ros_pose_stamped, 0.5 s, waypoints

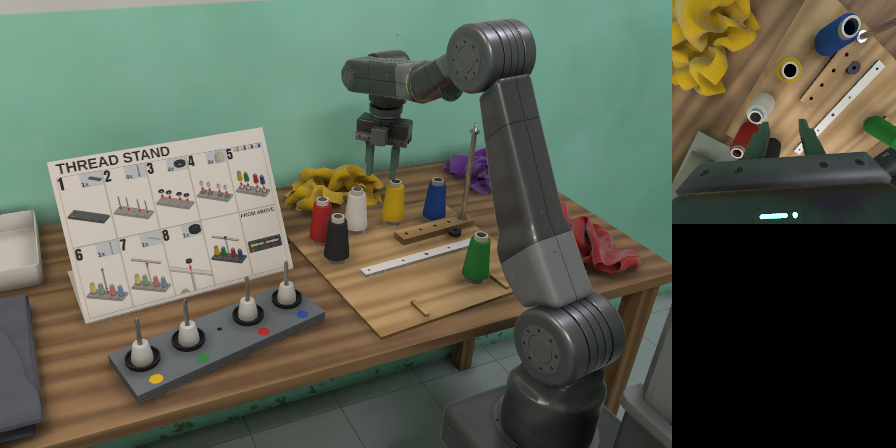R 652 4 166, 0 0 -100, -71 -71 0, 41. Base. Camera -488 649 777, 78 -37 -50, -41 -91 3
pose: {position: {x: 0.6522, y: 0.0036, z: 0.1660}, orientation: {x: -0.924, y: 0.383, z: 0.001, w: 0.002}}
gripper: {position: 0.0411}
base: {forward: 0.0000, left: 0.0000, turn_left: 0.000}

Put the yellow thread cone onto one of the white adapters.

pose: {position: {x: 0.6922, y: -0.0605, z: 0.1377}, orientation: {x: -0.924, y: 0.383, z: -0.002, w: 0.001}}
